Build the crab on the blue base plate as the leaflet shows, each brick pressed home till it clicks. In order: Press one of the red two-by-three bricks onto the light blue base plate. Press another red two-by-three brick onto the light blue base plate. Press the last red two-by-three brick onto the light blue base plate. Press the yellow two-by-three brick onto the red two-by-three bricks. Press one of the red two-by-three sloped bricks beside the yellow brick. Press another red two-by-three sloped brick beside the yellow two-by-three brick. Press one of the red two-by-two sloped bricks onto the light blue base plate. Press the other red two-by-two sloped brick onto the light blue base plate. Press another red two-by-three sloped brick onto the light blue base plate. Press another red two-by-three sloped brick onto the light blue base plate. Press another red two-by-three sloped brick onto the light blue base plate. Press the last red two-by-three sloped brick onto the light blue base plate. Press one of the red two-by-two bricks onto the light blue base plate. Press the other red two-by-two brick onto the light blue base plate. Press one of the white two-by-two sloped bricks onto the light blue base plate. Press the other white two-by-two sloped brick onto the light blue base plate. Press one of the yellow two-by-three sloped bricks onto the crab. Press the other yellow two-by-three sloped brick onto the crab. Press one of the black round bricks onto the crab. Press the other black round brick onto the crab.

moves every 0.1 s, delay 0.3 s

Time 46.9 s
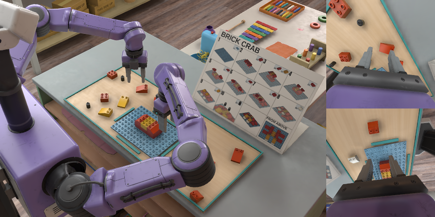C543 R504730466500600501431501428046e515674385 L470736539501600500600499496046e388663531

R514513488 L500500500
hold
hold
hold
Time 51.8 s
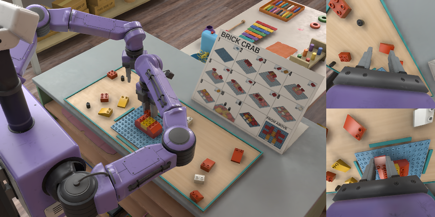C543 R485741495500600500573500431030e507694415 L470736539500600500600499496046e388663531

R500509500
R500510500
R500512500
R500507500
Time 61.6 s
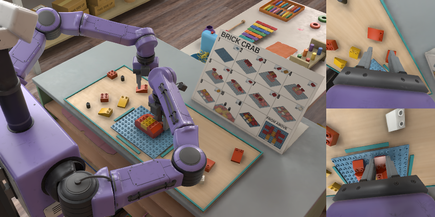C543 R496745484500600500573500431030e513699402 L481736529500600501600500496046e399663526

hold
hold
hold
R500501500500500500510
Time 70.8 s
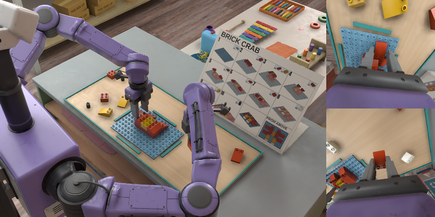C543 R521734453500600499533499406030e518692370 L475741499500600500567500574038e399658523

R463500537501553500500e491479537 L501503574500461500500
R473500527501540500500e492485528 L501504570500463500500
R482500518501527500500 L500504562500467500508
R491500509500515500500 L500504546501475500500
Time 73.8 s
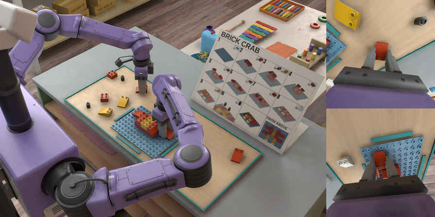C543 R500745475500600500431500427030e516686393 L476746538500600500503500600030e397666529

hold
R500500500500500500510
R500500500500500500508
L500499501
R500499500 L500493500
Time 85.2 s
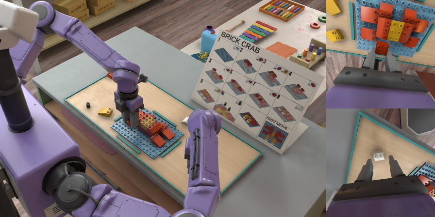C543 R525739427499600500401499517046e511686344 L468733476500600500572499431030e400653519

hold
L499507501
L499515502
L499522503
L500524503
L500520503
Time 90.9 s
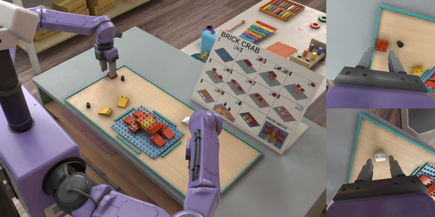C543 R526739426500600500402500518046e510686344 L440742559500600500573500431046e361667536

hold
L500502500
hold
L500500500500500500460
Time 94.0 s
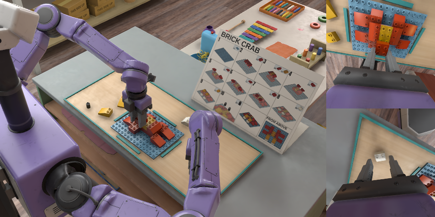C543 R526739426500600500402500518046e510686344 L476731473500600501573501431030e405654515

hold
hold
hold
R500505500 L501508500
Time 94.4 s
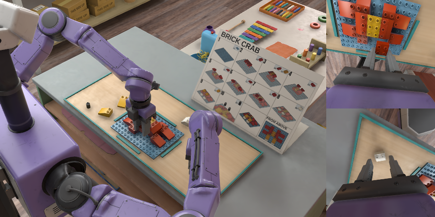C543 R526739426500600500402500518046e510686344 L479733466500600500573500431030e411654510

R500510500 L501516500
R500515500 L502524500
R500517500 L502526500
R500515500 L503522500
R500512500 L502516500
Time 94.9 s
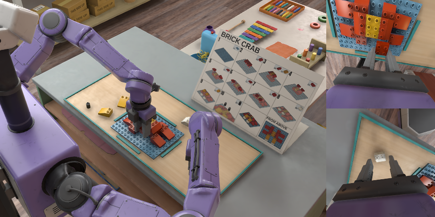C543 R526741426500600500402500518046e510686344 L479736466500600500573500431030e411655510

R500508500 L502510500
R500505500501501500460 L501507500
R500502500501500500460 L500508500
R500501500500500500469 L500509500
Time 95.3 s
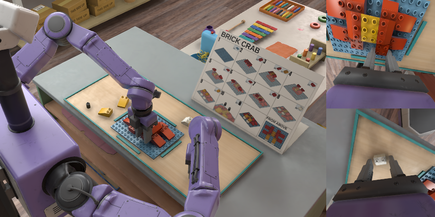C543 R526745426500600500402500518046e511687344 L480743466500600500573500432030e414658510

L500511500
L500511500
R501501500500500500500 L500505500
L500502500
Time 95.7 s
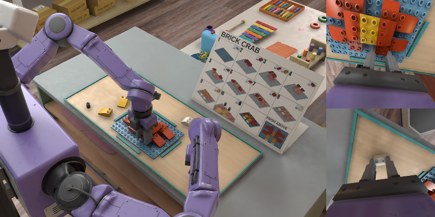C543 R526746426500600500402500518030e511688344 L480744466501600501573500432030e415659510

L500501500
hold
hold
hold
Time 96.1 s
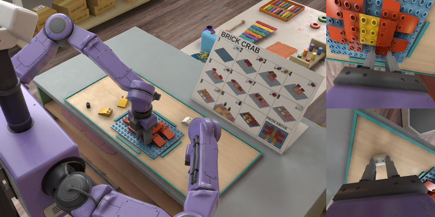C543 R526746426500600500402500518030e511688344 L480745466501600500573500432030e415660510

L500500499499500500510
L500500500499500500508
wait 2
L501499500
L501498500
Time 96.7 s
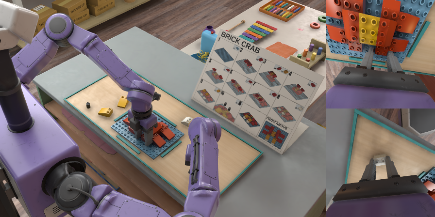C543 R526746426500600500402500518030e511688344 L480745466501600500573500432038e415660510

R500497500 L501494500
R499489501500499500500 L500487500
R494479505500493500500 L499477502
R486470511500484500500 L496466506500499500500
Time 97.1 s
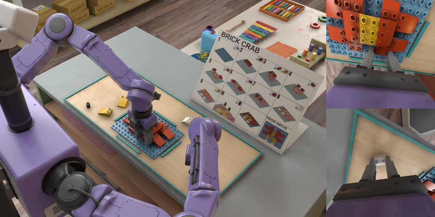C543 R526746426500600500402500518030e511688344 L480745466501600500573499432038e415660511

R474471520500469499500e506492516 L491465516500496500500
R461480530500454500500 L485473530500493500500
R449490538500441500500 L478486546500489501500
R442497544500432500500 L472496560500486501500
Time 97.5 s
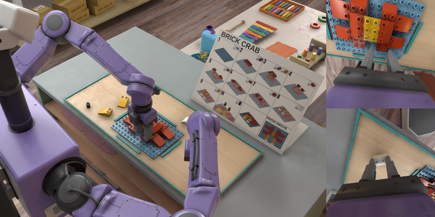C543 R524740428500600500400500509031e511686345 L479737467501600500573499432038e413657511

R438499547500427500500e512495553 L467502569500484501508
R436499548500425500500e511500558 L464504574500483500500e448500529
R435500548500425501500e508504564 L463507574500482500500
R436500548500425501500e504507568 L464507575500482500500
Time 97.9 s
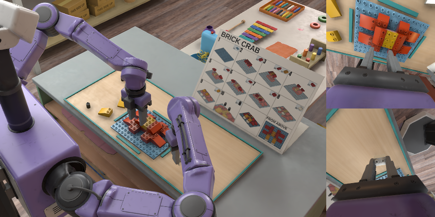C543 R509736440500600500414500449030e514683354 L473732481500600500581499441038e403654517

R436500548501425501500e499510570 L466508570501483501500
R437500548501425501500e494513571 L469507565501485501500
R439500545501428501500e489516569 L474506552501488501500
R445500541501435501500e486519563 L482504537501491500500
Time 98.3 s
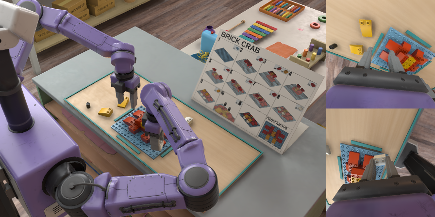C543 R489736455501600499478499402030e517683374 L462734505501600499590499457046e386655526

R455502533501448501500 L489502522
R469506523501463500500
R482508513501478500500
R492506506500489500500 L500500501
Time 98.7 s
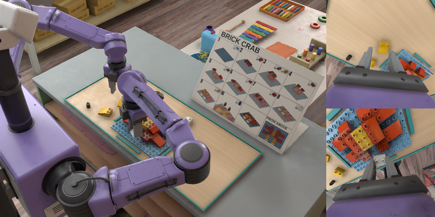C543 R471736469500600499552499415030e515687396 L455736521501600500595499469046e375657531

hold
hold
hold
hold
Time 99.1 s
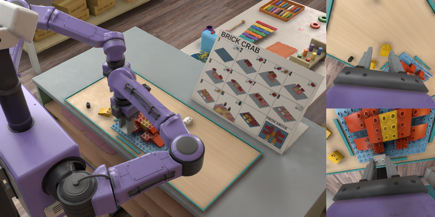C543 R465738474500600500572500431030e512691405 L454736522501600500596499471046e374657531

R501506500
R501512500
R501515500
R501514500
R501510501501500500500
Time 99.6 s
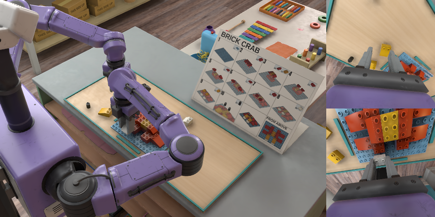C543 R465739474500600500573500431030e512691405 L454736523501600500596500471046e374657531

R501508500
R500508500
R500509500e500508500
R500511500e499511501
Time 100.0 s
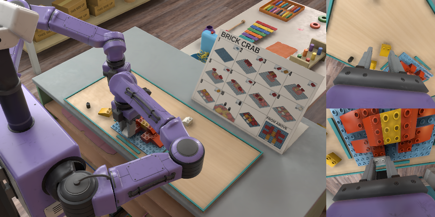C543 R465743474500600500573500431030e512694405 L454736523501600500596500471046e374657531

R500513500
R500510500
R500506500
R500505500
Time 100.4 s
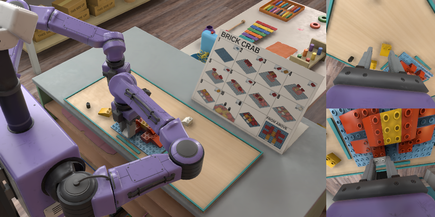C543 R465743474501600500573500431030e512695405 L454736522501600500596499471046e374658531

hold
hold
hold
R500502500
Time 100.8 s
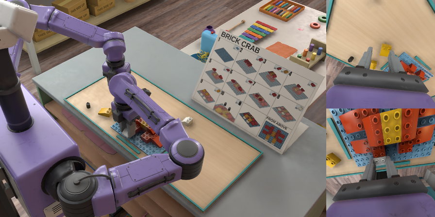C543 R465743474501600500573500431030e512695405 L454736522501600500596500471046e374657531

R500500499
hold
R500501499
hold
R500502499
R500505499
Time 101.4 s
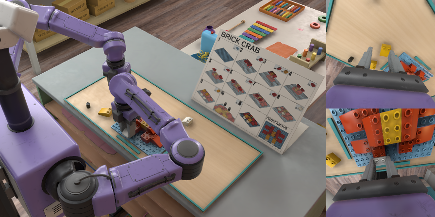C543 R465743474500600500573500431030e512695405 L454736523501600500596500471046e374657531

R500508500
R500511500
R500513500
R500506500
R500502500
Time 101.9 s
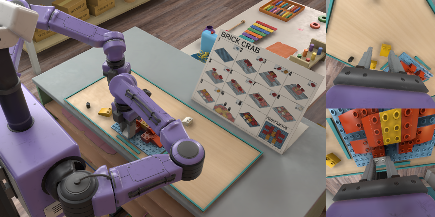C543 R465744474500600501573501431030e512696405 L454736523501600500596499471046e374657531

R500501500
hold
hold
hold
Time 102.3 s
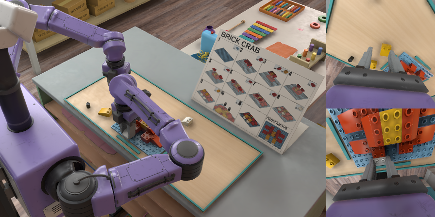C543 R465744474500600500573500431030e512696405 L454736522501600500596499471046e374657531

hold
R500500500500500500510
R500500500500500500508
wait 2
R500499500
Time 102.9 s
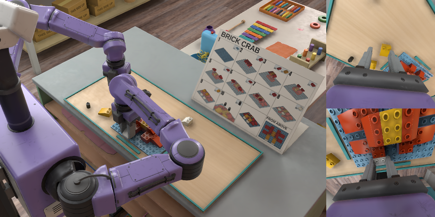C543 R465744474500600500573500431032e512695405 L454736523501600500596499471046e374657531

R500498500e500504500
R500493500
R501487500500501501500
R507476502500506500500
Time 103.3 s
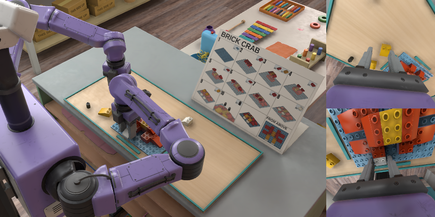C543 R465744474500600500573500431038e512695405 L454736523501600500596500471046e374657531

R517464506500514500500
R533461511500526500500
R550469517500539500500e501473491
R564482522500550501500e501481491 L502502498
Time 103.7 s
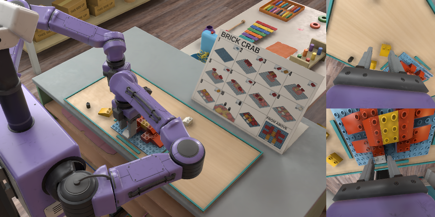C543 R466740474500600500571500429038e512694405 L454736523501600500596500471046e374657531

R574492525500558500500e500488495 L506505495
R579498526500561500508e498489500 L509507492499500501500
R580501527500563500500e496491506 L511509490
R577508525500560500500e494495513 L509508490
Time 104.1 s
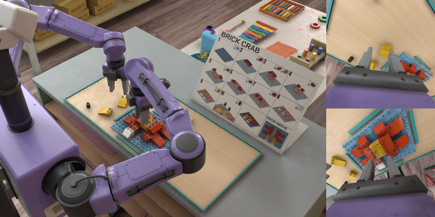C543 R481731480500600500537500407038e513685402 L454736522501600500596499471046e374657531

R570517523500555499500e494504515
R556524519500544499500e494508516 L503502497
R539525513500531499500e496511513
R523520508500519499500
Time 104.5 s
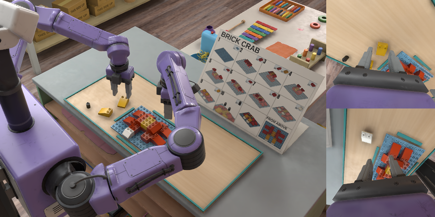C543 R506731487499600500471500404046e512682403 L457739519500600500596500470046e378658531

R511512504
hold
hold
R500501500
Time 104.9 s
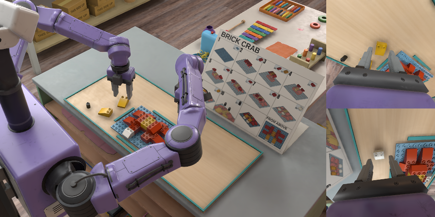C543 R518738491499600500440499420046e510685408 L458739519500600499596500471046e379658531

hold
R500501500
R500505500
R501510500500501500500
R501515500
R501517500
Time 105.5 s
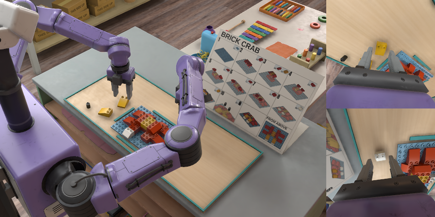C543 R519739492500600500439500421046e510685408 L458739519500600499596500471046e379658531

R500516500
R500513500
R500508500
R500504500
